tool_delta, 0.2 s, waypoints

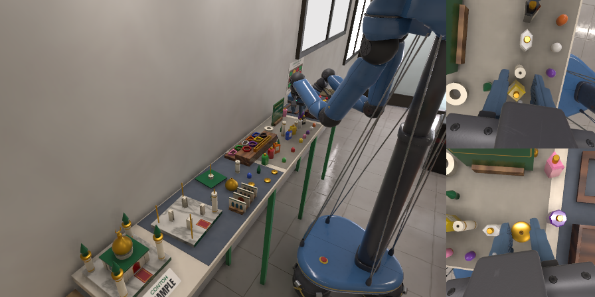R 495 632 1615, -46 87 15, 31 0 95, 27. L 426 628 1500, 19 94 29, 83 1 -56, 34. Base. Camera 754, 0 50 86, 100 1 0

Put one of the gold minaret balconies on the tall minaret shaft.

R500499500500500500473 L497499526498500503500 B500500500
